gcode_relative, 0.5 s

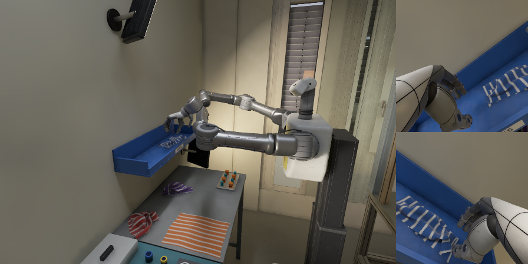R 804 -261 440, 18 -1 -98, 98 -6 18, 36, tips 14 25 134, 25 77 136, 6 77 135, -11 78 131. L 793 -26 459, 21 0 -98, -98 0 -21, 43, tips 14 -21 134, 25 -80 135, 7 -80 135, -11 -80 131. Base. Camera 216 1178 831, 31 -91 -28, -95 -32 -1

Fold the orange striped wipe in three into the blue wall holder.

T1 G91 G1 X-38.0 Y16.5 Z19.6 A-0.1 B1.7 C3.2 S43.0
T2 G91 G1 X-29.0 Y4.2 Z3.9 A-0.1 B3.1 C-0.1 S42.5
